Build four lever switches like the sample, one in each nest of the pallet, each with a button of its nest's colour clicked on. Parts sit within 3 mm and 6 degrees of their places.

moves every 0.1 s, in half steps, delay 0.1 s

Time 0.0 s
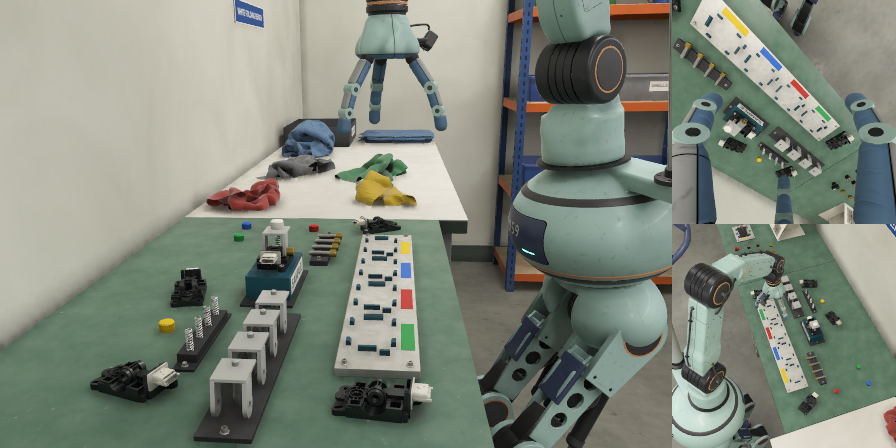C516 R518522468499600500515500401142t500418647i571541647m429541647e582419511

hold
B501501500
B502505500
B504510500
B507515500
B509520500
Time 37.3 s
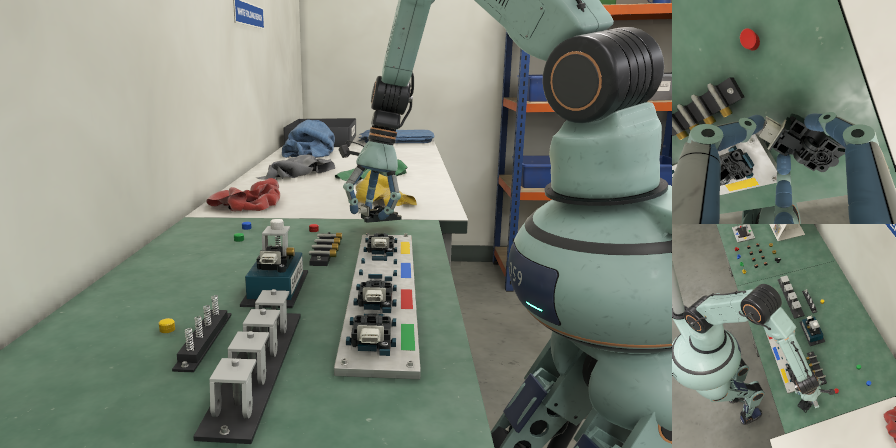C516 R516578559480597490586522545053t500467646i530518646m469518646e548449519

R499448415500468500500
R500464407500464498500
R499478400500460498500
R500486396500458498500t500507498m512495497
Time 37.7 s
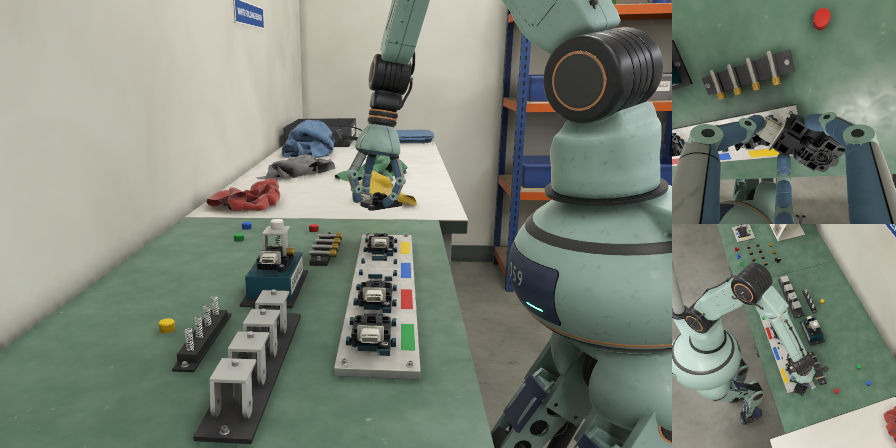C516 R516568540484598486573521565053t500467646i530518646m469518646e550438506

R500494396498458498500
R499498398498458500500
R499502398500458500500
R500504396500458498500
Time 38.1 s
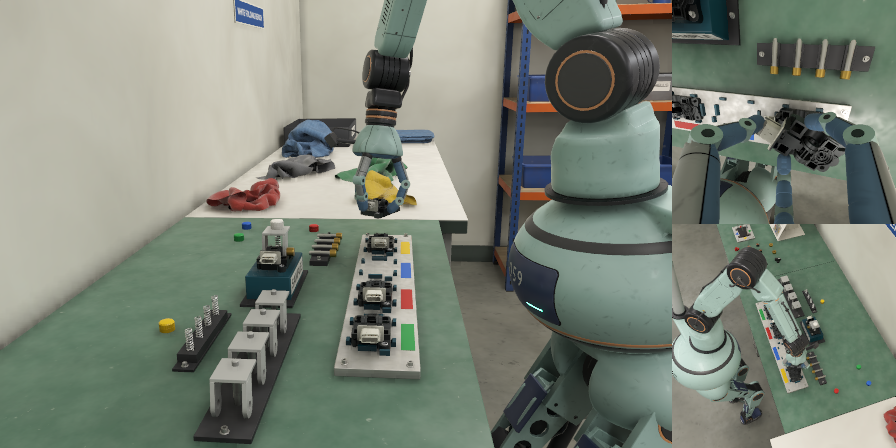C516 R516567518489598483549520585053t500467646i530517646m469518646e549432494

R500510394500460498500
R499516398500464500500
R500526407500468500500
R500534421498474500500
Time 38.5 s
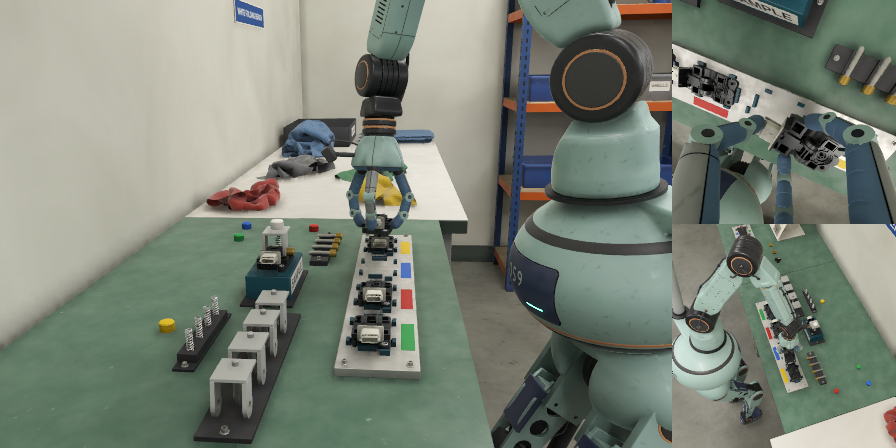C516 R516570495495598482523519596053t500467646i530517646m469518646e546430483

R499536445498482500500i487495496m513495496
R502536468500488500500
R500526486500494500500
R499512496
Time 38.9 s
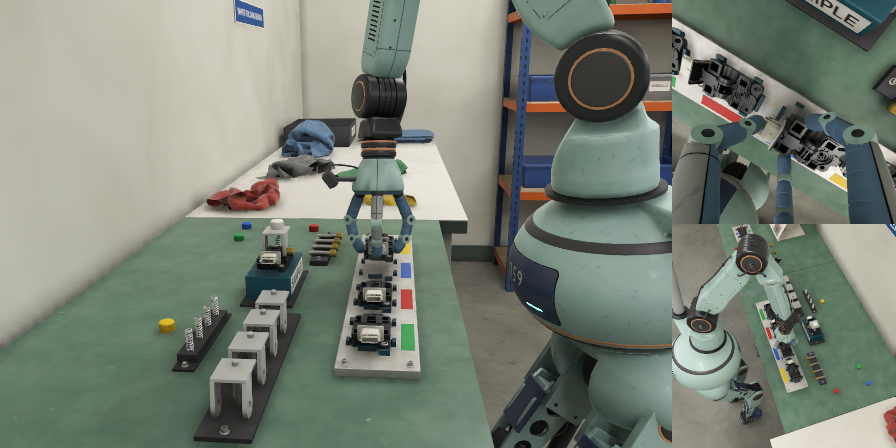C516 R516578484498598481510519598053t500467646i530518646m469518646e539433480

R500504500500498502500
hold
hold
hold
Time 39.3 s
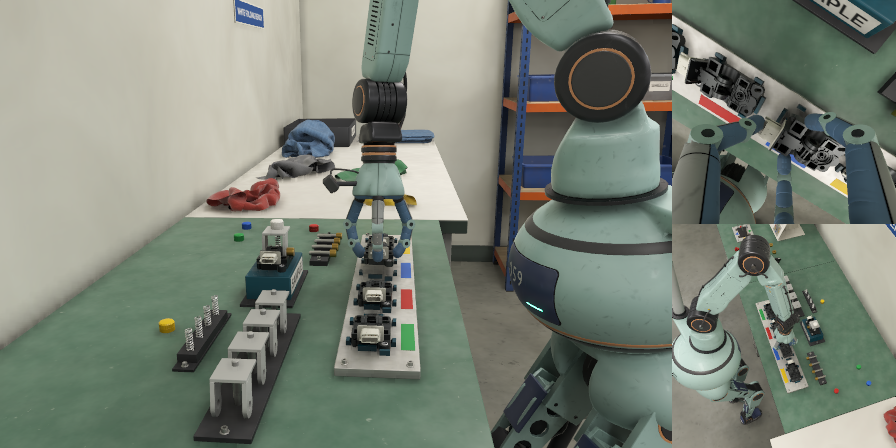C516 R516579484498598481509519598053t500467646i530518646m469518646e538434480

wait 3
R498508498502502498500
R497516495505502497500
R499520496504502499500
R500518498
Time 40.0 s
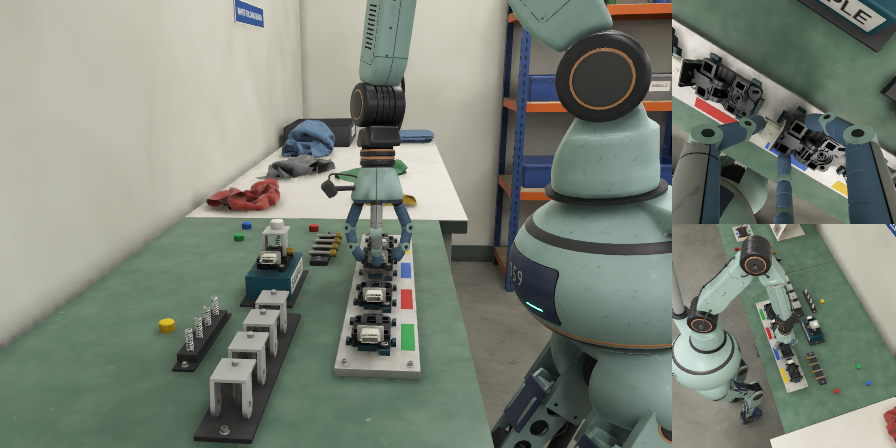C516 R516581484499599483510517598053t500467646i530518646m469518646e536436480

R500514500
R500510502
R500508500t500506499i486496496m513496497
hold
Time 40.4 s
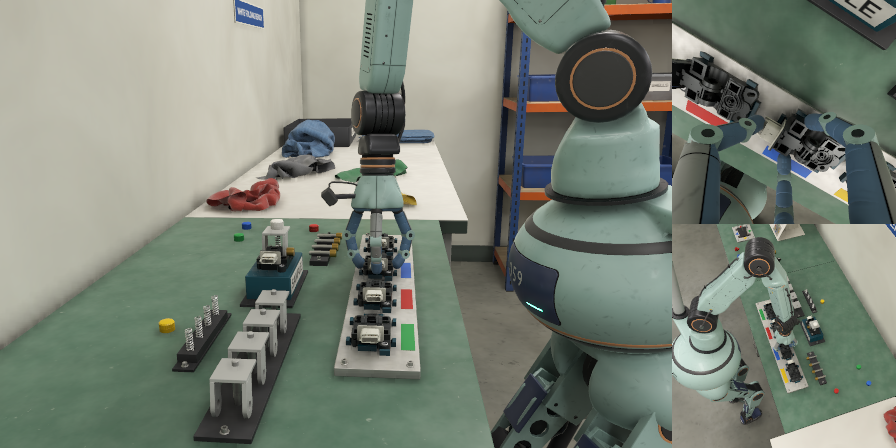C516 R516584484499599484511517598053t500467646i530518646m469518646e534438480

R500502500
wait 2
R500500500t500504499i490497497m510497497
Rt500501499i497499499m504499499
R500500500t500499500i501500500m499501500
Rt500497500i502501500m497501500
Rt500495500i504502500m496502500
Rt500491500i506503500m494503500
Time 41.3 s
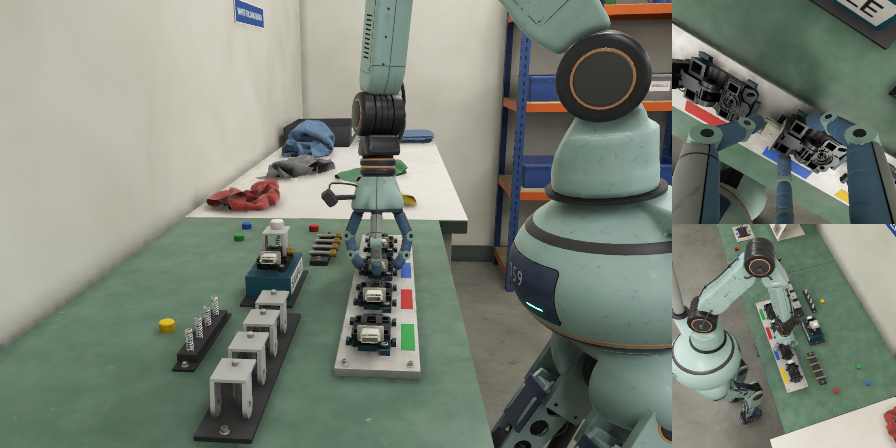C516 R516584484499599484511516598057t500466646i532519646m467520646e533438481

Rt500493500i504503500m497502500
Rt500496500i502501500m499500500
R500498500
R500492500
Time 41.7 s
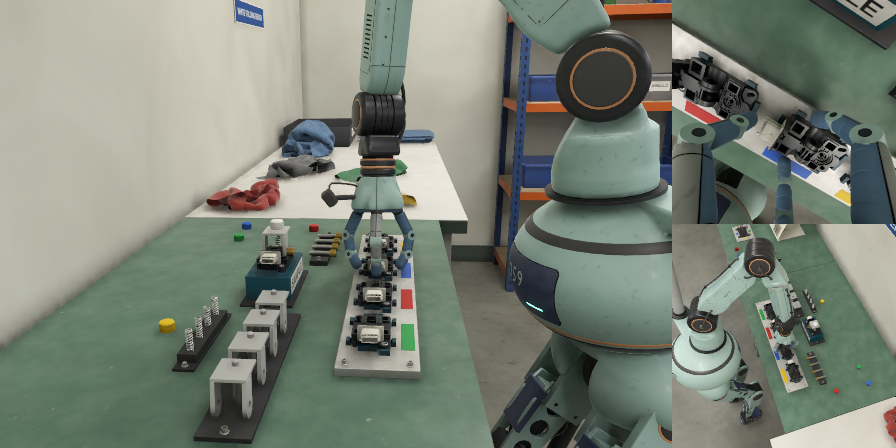C516 R516584484499599484511516598069t500458646i536521646m463522646e533438481

R496478497t500509500i492495500m508496500
R491456494500496500500t500511500i490494500m510494500
R477440482502492498500t500511500i490494500m510494500
R454440463504488499500t500511500i490494500m510494500
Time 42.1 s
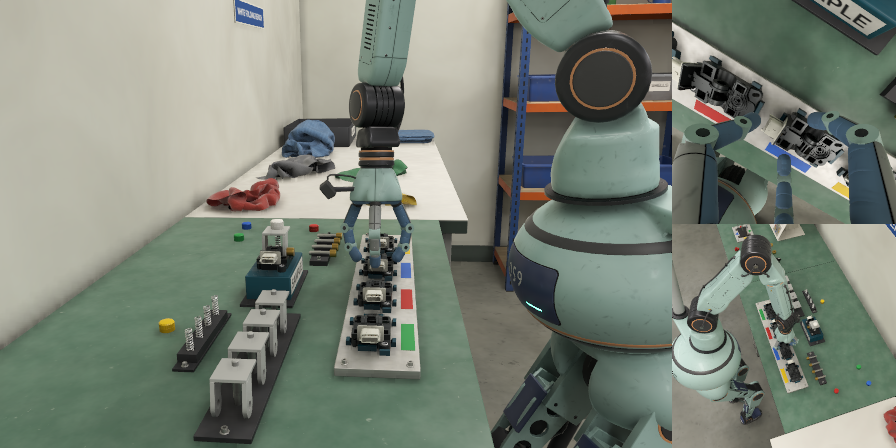C516 R515579483499599484509516598056t500464646i531518647m468518646e537434478

R430450445504484499500t500511500i490494500m510494500
R414464434506480501500t500511500i490494500m510494500
R408478431506478501500t500501500i498499500m502499500
R405488429506476501500t500504499i494496498m506497498
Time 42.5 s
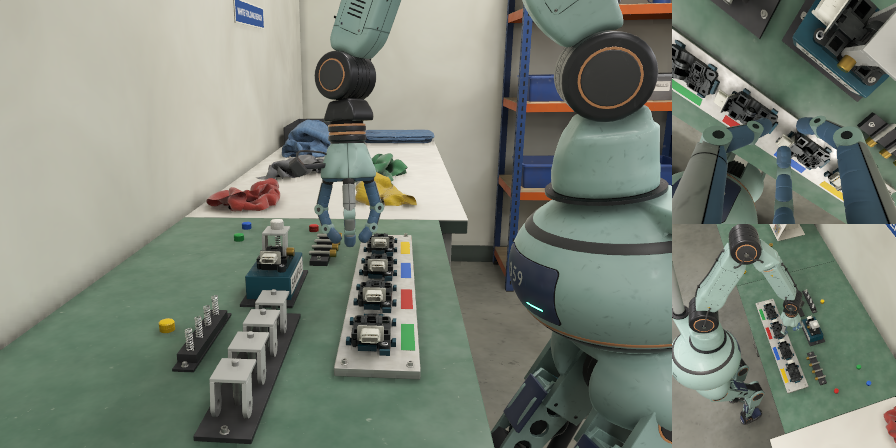C516 R501568473501599488498512599030t500477646i520512647m480512647e541430468

R403494426506476501500t500502500i498499500m502499500
R405500427506476503500t500504499i495497498m505497498
R407504429506476503500t500506498i493496497m507496497
R407508429506476503500t500499500i500501500m499500500
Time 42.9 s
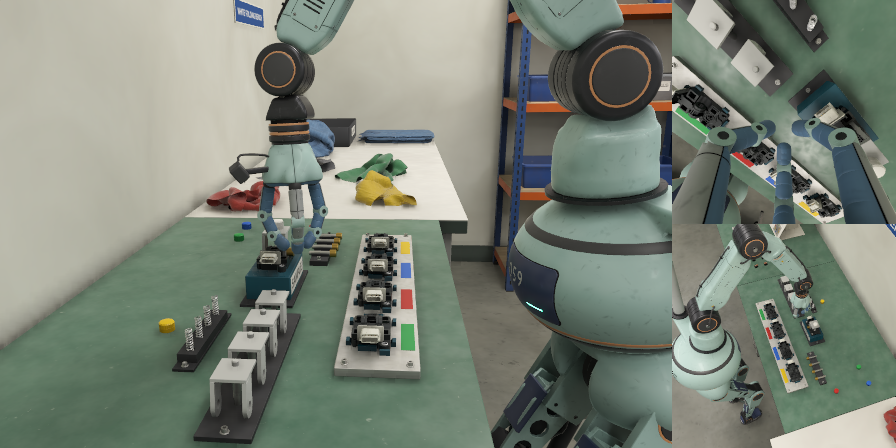C516 R481566457502600493480507598022t500481646i516509646m484510646e533436459

R407514429506478503500t500501500i498499500m502499500
R416522435506480503500t500497501i504502502m496502502
R427530443504484503500t500501500i498499500m502499500
R448536459501490504500t500505498i494496497m506497497
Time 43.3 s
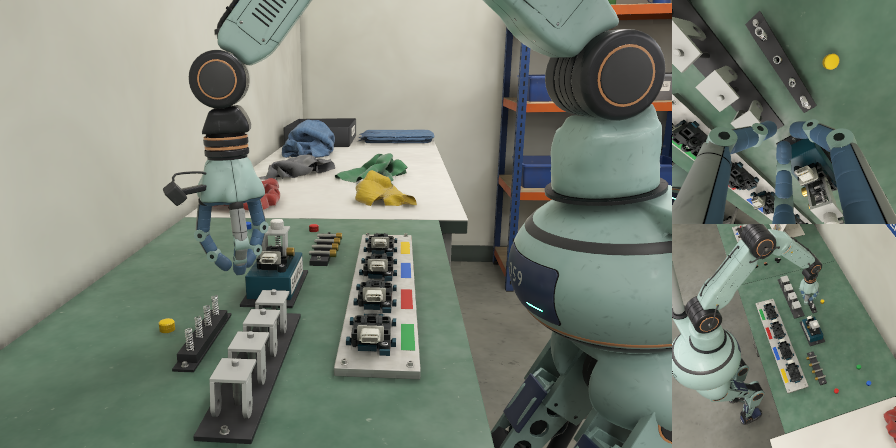C516 R461569442502600499464502593018t500482645i514508645m486508645e523447451

R470534476501494504500t500507497i491495495m509495495
R488524490500496502500t500498501i502501501m498501501
R494512497t500499501i501500501m499500501
Rt500495503i506504504m494504504
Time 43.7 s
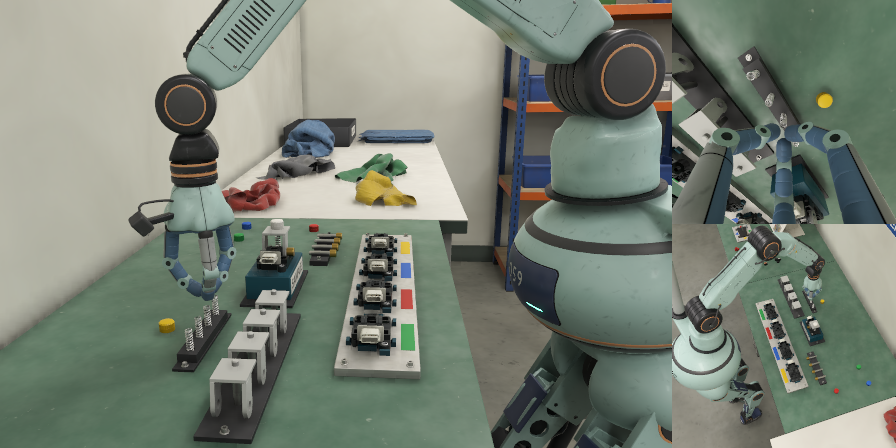C516 R453576435500600500458500591006t500486644i508505642m491505642e517455447

Rt500501500i499500500m501500500
Rt500500501i503502502m497502502
Rt500502500i499499500m501499500
Rt500499501i503501502m498501502
Ri502501501
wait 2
R500508498
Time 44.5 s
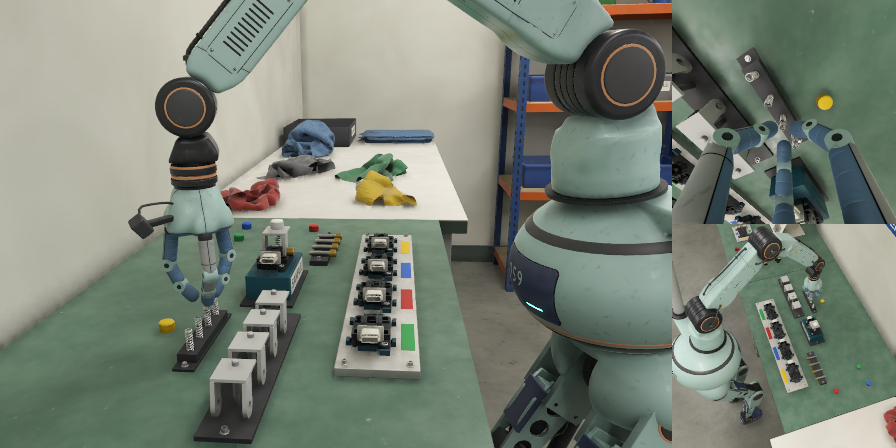C516 R453576435500600500458500591017t500483647i514508647m486508647e517456447

R501516496
R500520498
R502520500t500505500i495497500m505497500
R502518500
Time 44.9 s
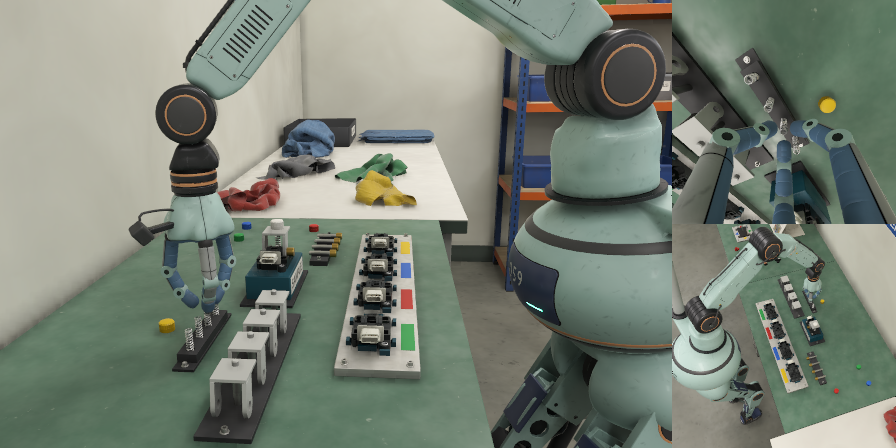C516 R453579435500600500458500591018t500483647i515508647m486508647e516457447

R500514500t500505500i495497500m505497500
Rt500505500i495497499m505497499
Rt500505500i495497500m505497500
Rt500502499i497498498m504498498
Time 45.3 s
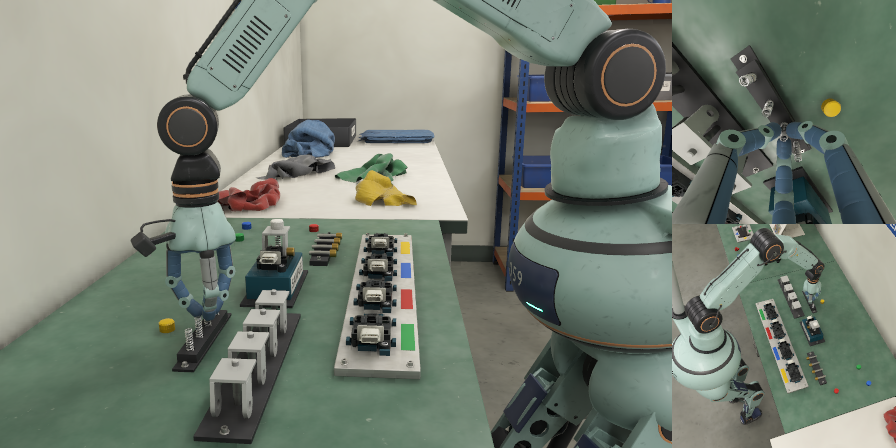C516 R453582435500600500458500591007t500488647i510506647m490506647e515459446

Rt500505497i492495495m509495495
Rt500509494i487492491m513492491
Rt500511494i486492491m514492491
hold
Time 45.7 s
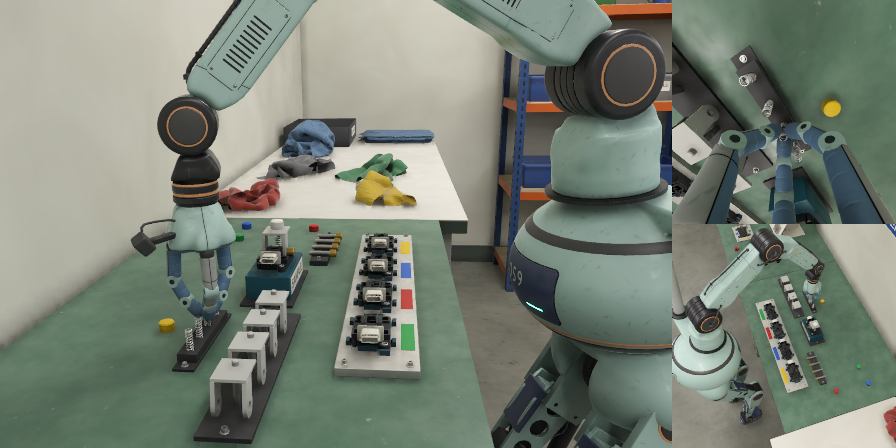C516 R453582435500600500458500591005t500489647i509505647m492505647e515459446

R500494500
R500484500i487493492
R503458505
R512434514
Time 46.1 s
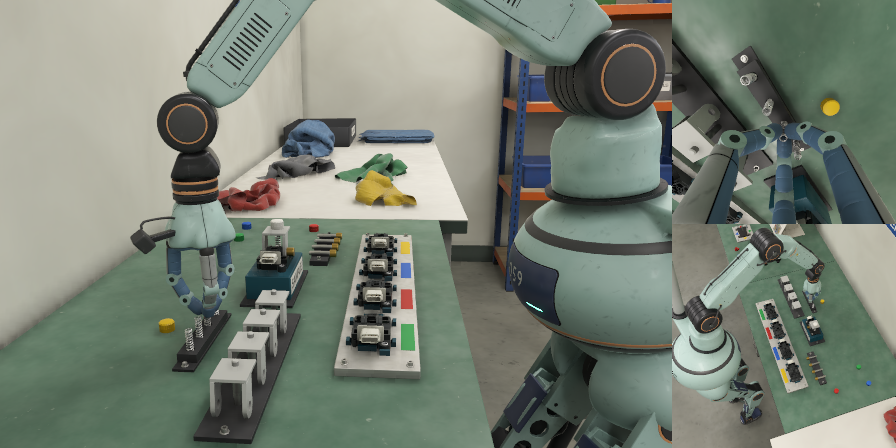C516 R453580435500600500458500591004t500489646i509505646m492505647e515458447

R530422538
R544424562
R559436583
R567454593
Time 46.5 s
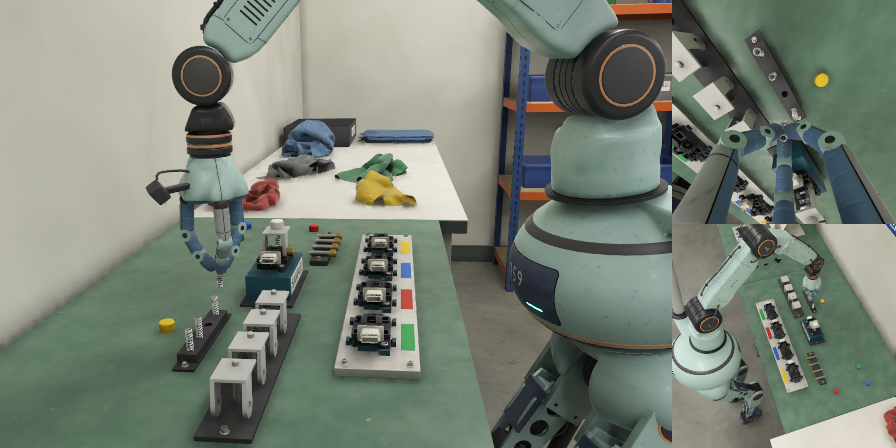C516 R459565443500600500458500591004t500489646i509505646m492505647e524445451

R570468598
R574478602
R575484604
R574488602
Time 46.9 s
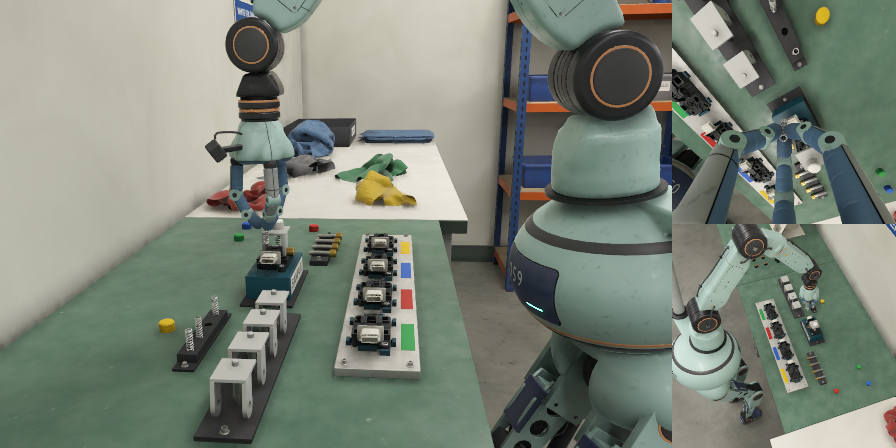C516 R474557464499600499458500591004t500489646i509505646m492505647e536433461

R572494600m512491491
R574496600
R574498602
R575500604
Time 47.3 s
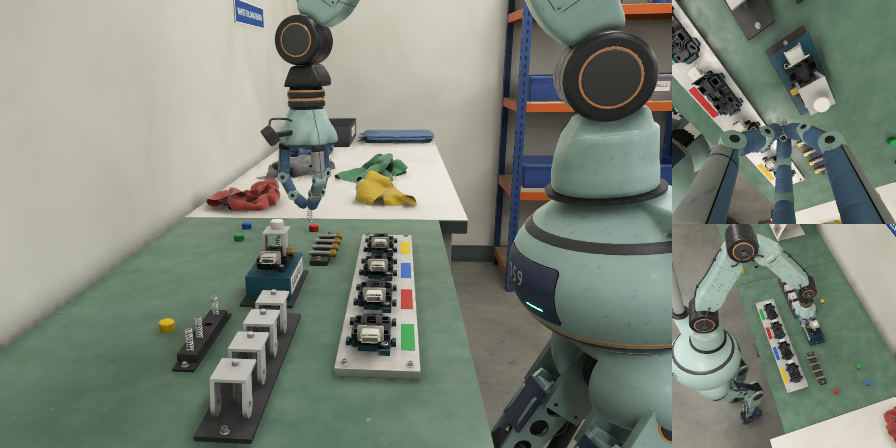C516 R490555485500600499458501591004t500489646i509505646m492505646e545428469

R574502602
R574506602
R570516598
R567530595
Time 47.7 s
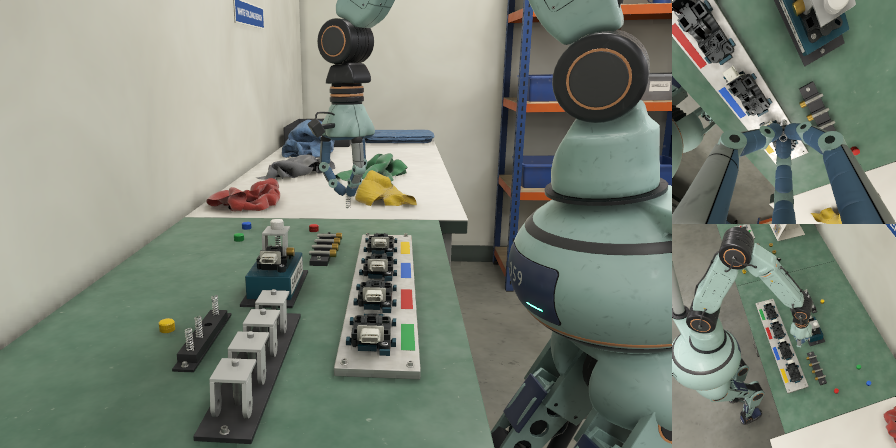C516 R506556508500600499458501591004t500489646i509505646m492505646e551426477

R557552583502502500500
R546568565
R529570542
R515560521
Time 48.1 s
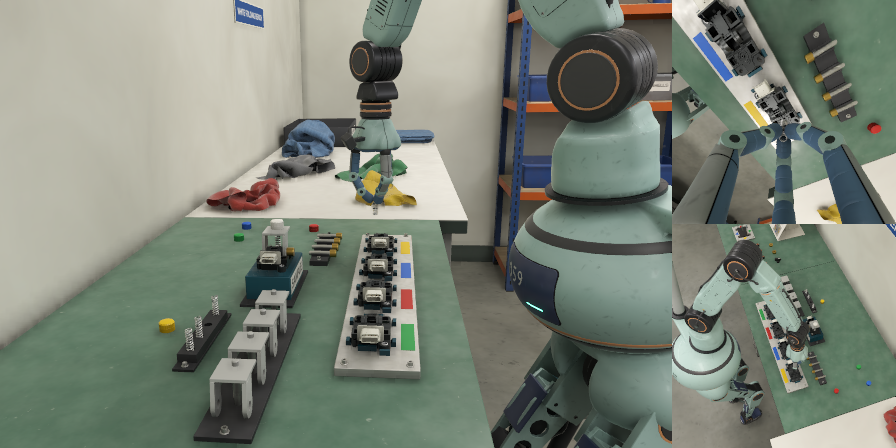C516 R518566526499600499459500591004t500489646i509505646m492505646e549430490

R505538507
R502518502
hold
R500502500
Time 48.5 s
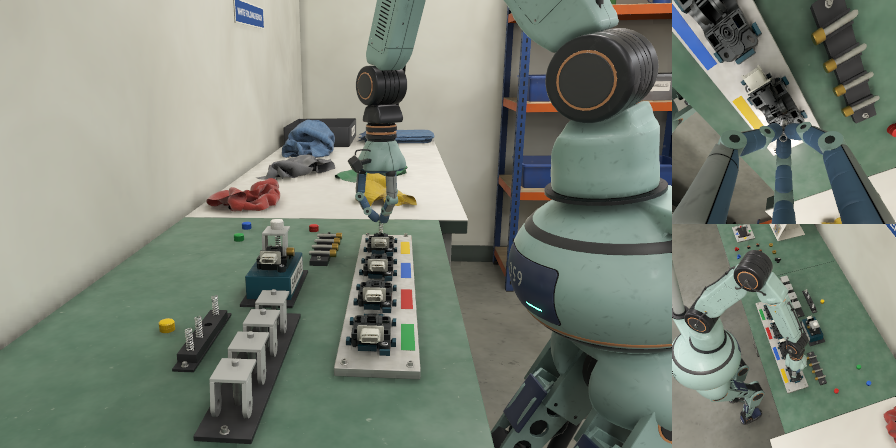C516 R520575529500600500459500591004t500489646i509505646m492505646e545435496

hold
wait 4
R500502502498500498500
R499506504
R499506504498500498500
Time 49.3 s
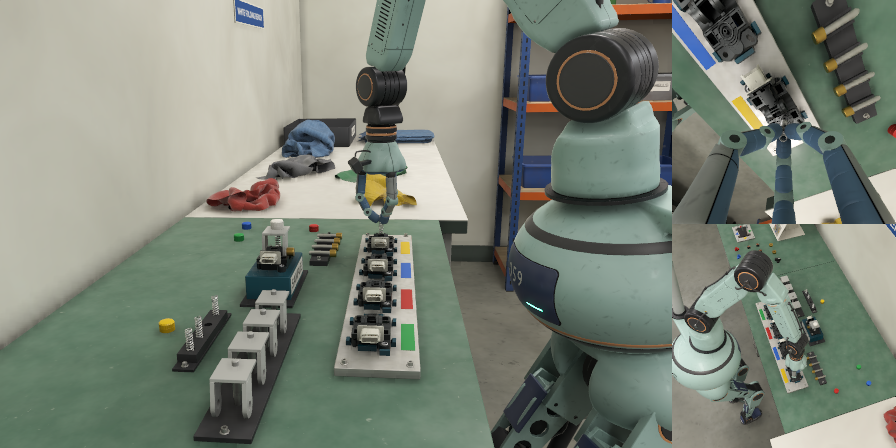C516 R520575529500600500459500591004t500489646i509505646m492505646e544436496

R500506500t500511494m512492493
R500506498
R500506500
R500504500
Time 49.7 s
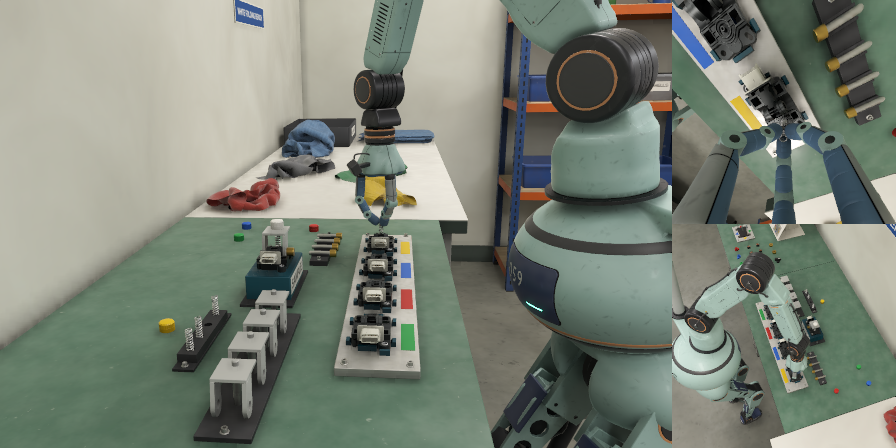C516 R520577529501600499459501591004t500489646i508505646m491505647e543437497

R500504500
hold
Ri489492493m513492492
R500502500
R500498500
R500494500
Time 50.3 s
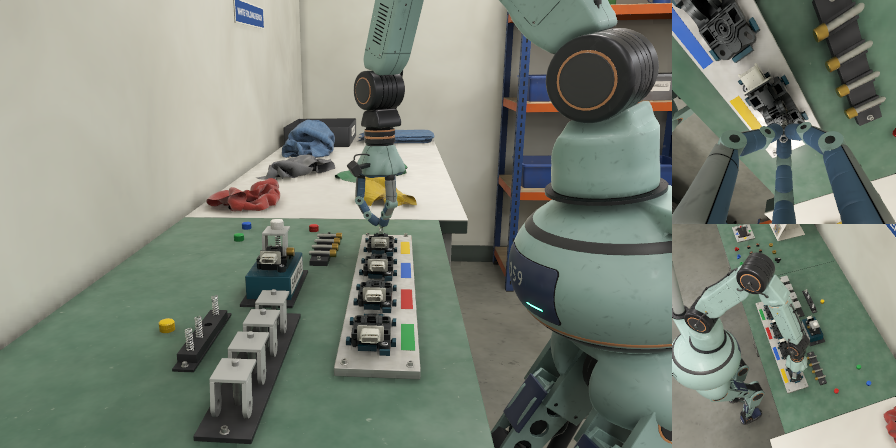C516 R520577529501600499459501591004t500490646i508505646m491505647e543437497

hold
R502498502
hold
R500504500
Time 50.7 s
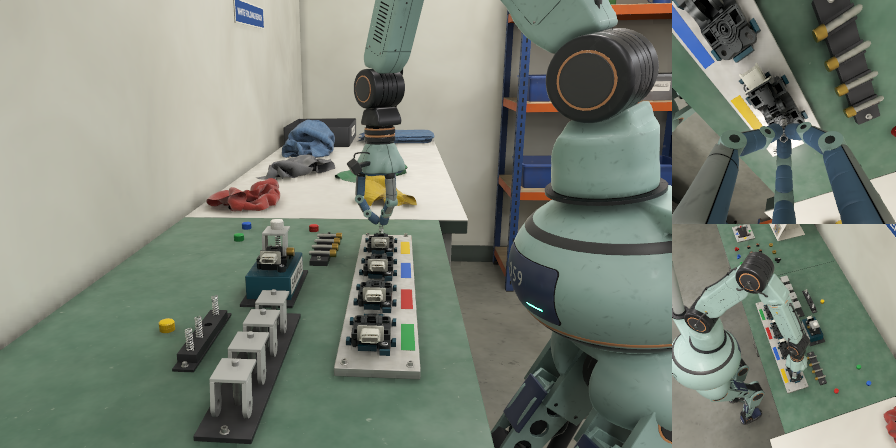C516 R520576529501600499459501591004t500490646i508505646m491505647e544437497

R500506500
R500506500
R500504500
hold
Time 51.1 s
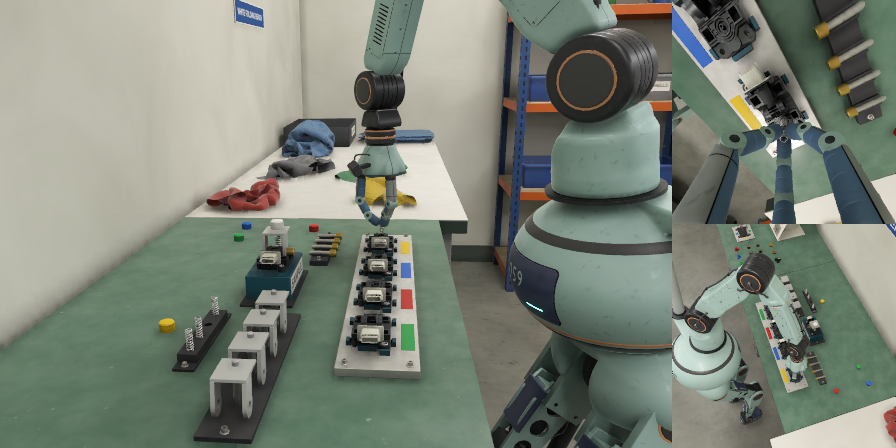C516 R521577529501600499459501591004t500490646i508505646m491505647e543437497

hold
R500502500
R500506500t500508496i491494495m510493494
Rt500503498i497498498m503498498
Rt500499500i501500500m499501500
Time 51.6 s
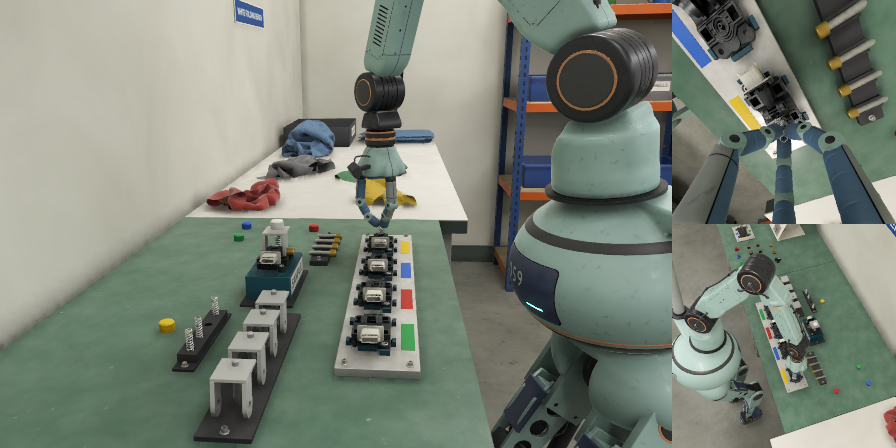C516 R521578529501600499459501591004t500490646i509505646m491505647e543438498

Rt500497500i503502500m497502500
Rt500495500i504502500m496502500
Rt500493500i506504500m493504500
Rt500496500i505503500m495503500
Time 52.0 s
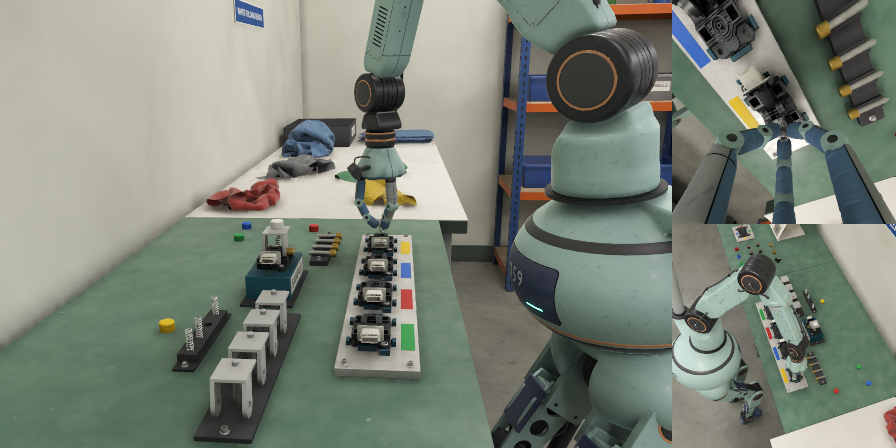C516 R521578529501600499459501591010t500486646i511506646m489507647e543438498

Ri503502500m497502500
hold
hold
R500494500
R498486500i499500500m501499500
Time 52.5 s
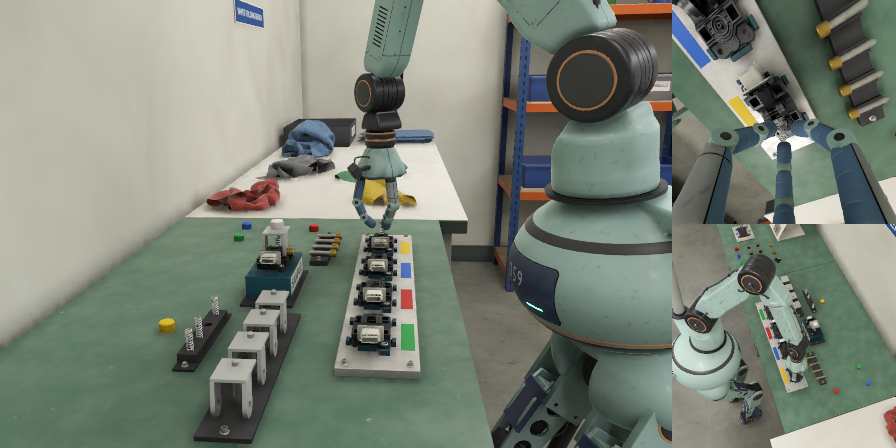C516 R521578529501600499459501591020t500482646i515509646m484509647e543438498

R497464495t500503499i495497498m505497498
R490446488t500499500i499500500m501499500
R475436467t500504499i495497498m505497498
R457440444t500500501i502501501m498501501
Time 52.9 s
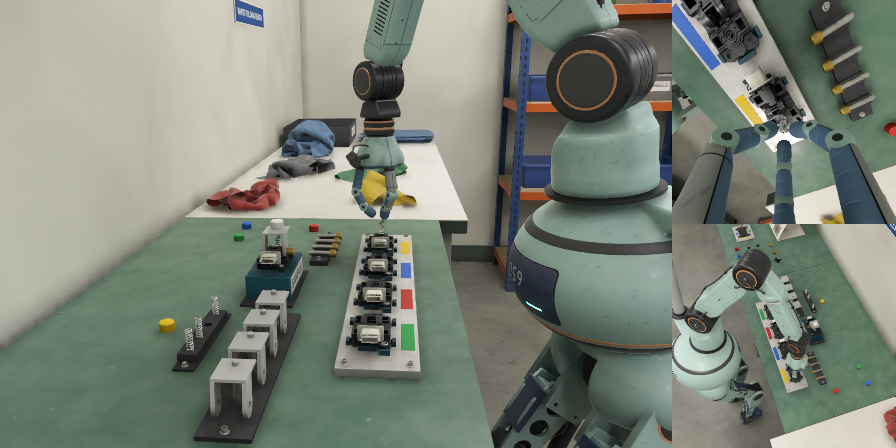C516 R519571528501600499459501591015t500483646i513508646m487508646e546433493

R442452427t500500501
R433466417
R430478411
R429486408
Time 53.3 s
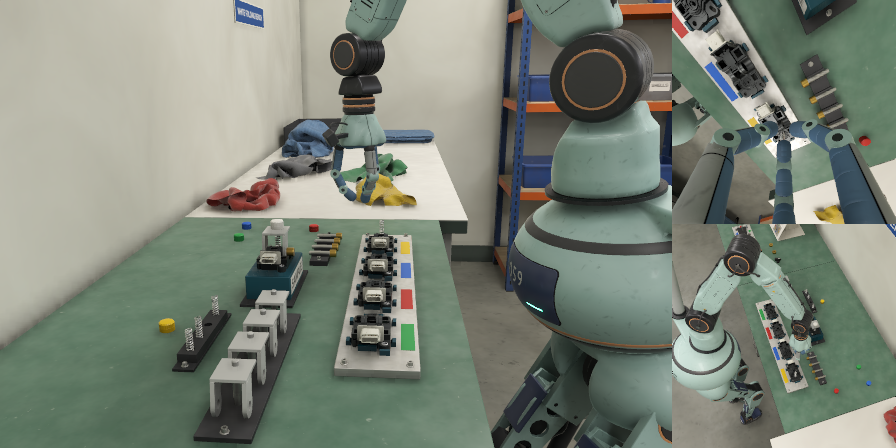C516 R508560513501600500459501591017t500483647i514508646m486508647e548428481

R427490408500500502500
R427494408
R429498408
R427500408
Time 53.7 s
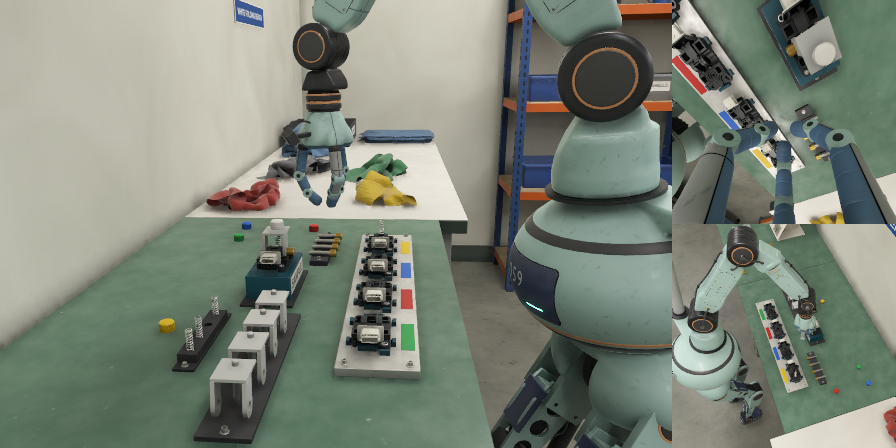C516 R493557493501600500459500591018t500483647i515509646m485509647e544429472

R427504408
R429506408
R429512408
R428516412
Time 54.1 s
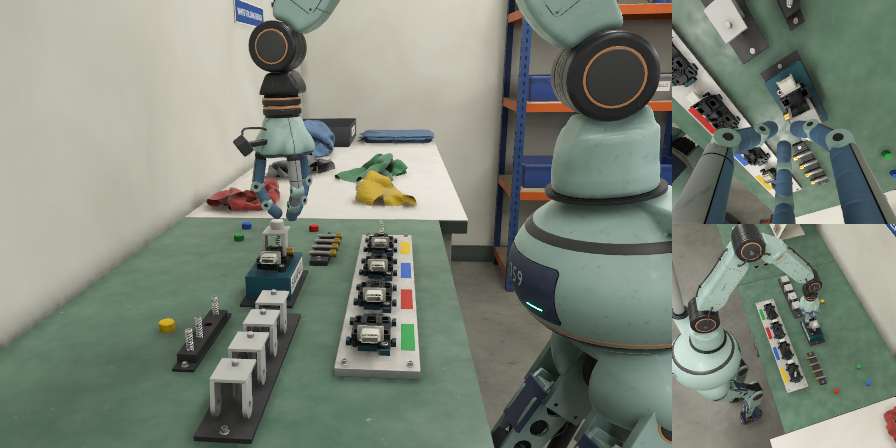C516 R477558473501600500459500591018t500483647i515509646m485509647e537433464

R428524410
R432532413500500502500
R440544425
R451554441
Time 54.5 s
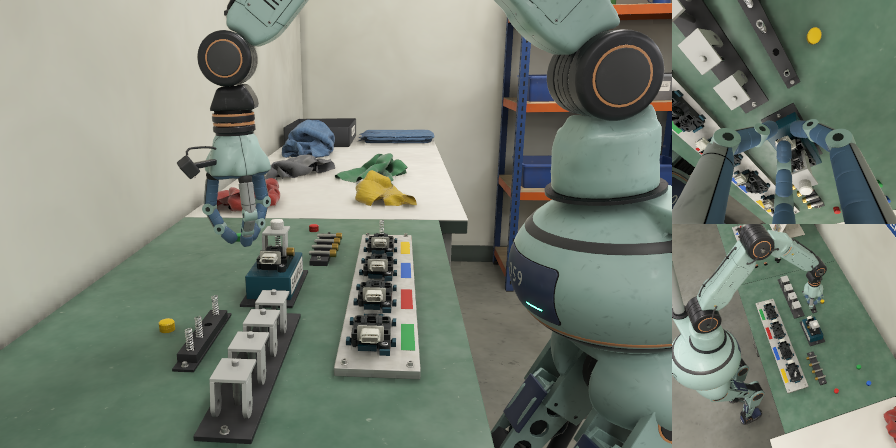C516 R462563454501600500459500591018t500483647i515509646m485509647e526442456

R468554462
R483546479
R493532491
R498516498
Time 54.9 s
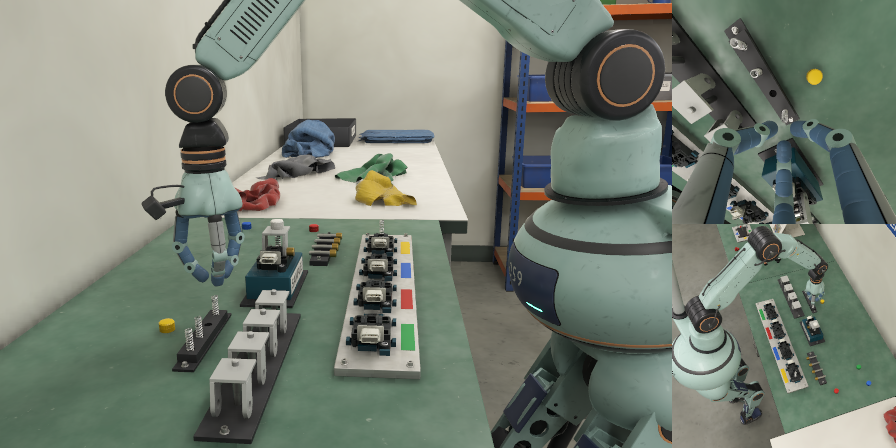C516 R455574444501600500459500591018t500483647i515509646m485509647e518453451

hold
hold
hold
hold
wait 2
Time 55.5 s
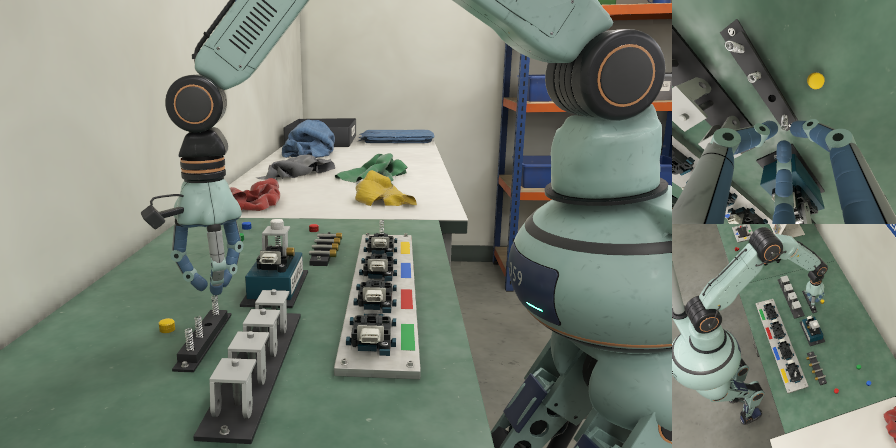C516 R454576444500600500459500591018t500483647i515509646m485509647e517454451

hold
R500510500
R500518502500498500500
R500522502
R500522500t500505500i496498500m504497500
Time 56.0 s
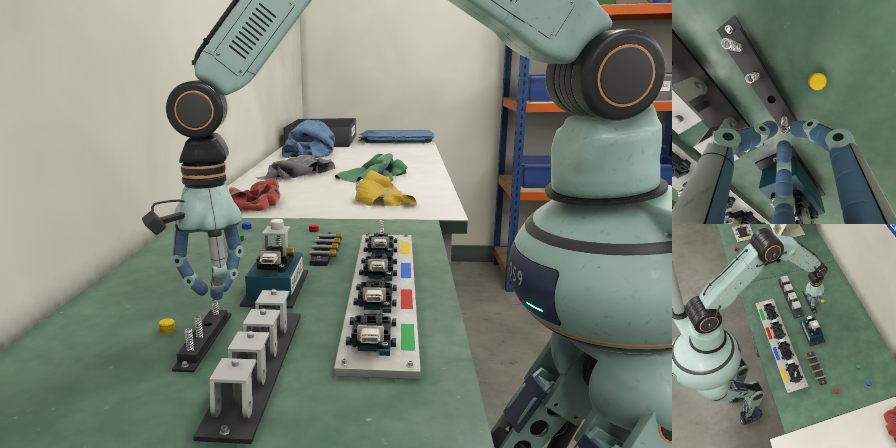C516 R454578444500600500458500591018t500483647i515509646m485509647e517455451

R500518500
R500514500t500506500i496497500m505497500
Rt500506500i496497500m505497500
Rt500505500i496497500m505498500
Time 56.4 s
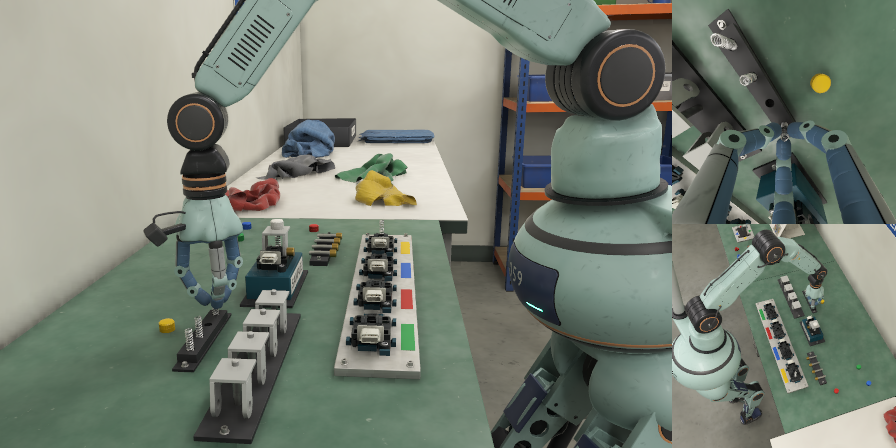C516 R454582444500600500458500591008t500489647i511506647m489506647e515457451

Rt500501499i498499499m502499499
Rt500505496i493496495m507496495
Rt500509494i488493492m512493492
Rt500511494i486492491m514492491
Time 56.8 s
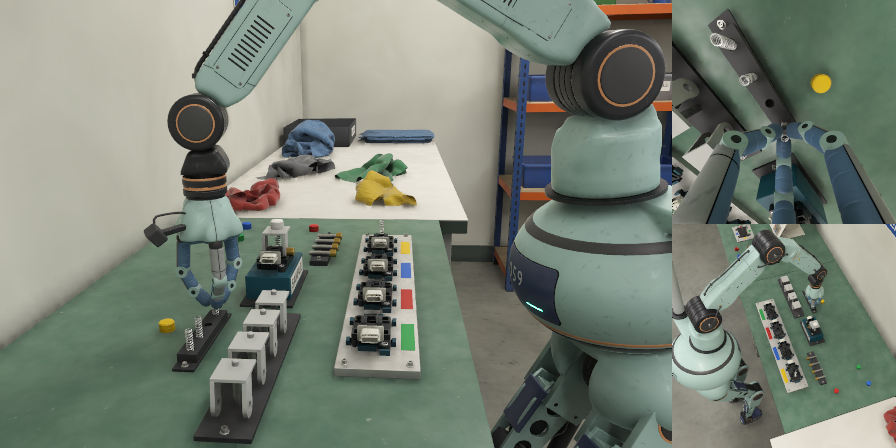C516 R454582444500600500458500591005t500490646i510505646m491505647e515457451

Ri487493492
R500494500
R500486500
R504464503
